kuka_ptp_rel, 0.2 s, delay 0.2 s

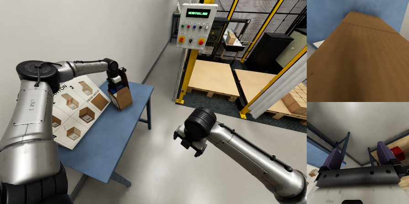R joints 86 8 -84 99 87 -96 91, 443 69 205, 0 0 -100, 0 -100 0, 94. L joints -53 109 30 71 110 -71 -10, 470 662 164, 0 0 -100, -1 -100 0, 58. Torso joints 312. Base. Camera 217 54 660, 49 47 -74, 69 -72 0

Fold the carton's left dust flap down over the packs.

L: PTP_REL {A1 0.51, A2 0.03, A3 0.00, A4 -0.04, A5 -0.07, A6 -0.52, A7 0.01}
L: GRIP(64.2)
